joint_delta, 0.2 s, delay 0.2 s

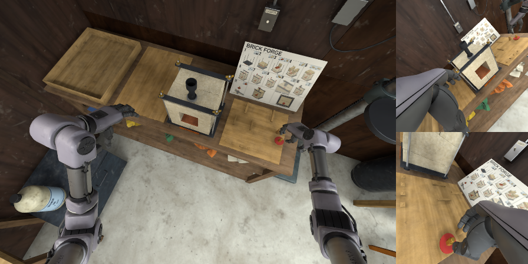R joints 14 27 68 49 -52 -39, 519 -451 97, 0 0 -100, 94 34 0, 30, tips 15 25 124, 23 70 125, 5 70 125, -11 40 66, -27 38 60. L joints 9 20 131 36 -100 -8, 451 270 361, 0 0 -100, -86 50 0, 96, tips 15 25 117, 27 -118 116, 5 -119 117, -17 -119 114, -42 -113 95. Torso joints 786. Base. Head 0 68. Camera 216 0 934, 37 0 -93, 0 -100 0

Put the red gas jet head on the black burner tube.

R506495482500510488501t500499500i500500500m500500500r500500500l500500500 L500501500501500501500t500500500i500499499m500499501r500500500l500498499 B500500500
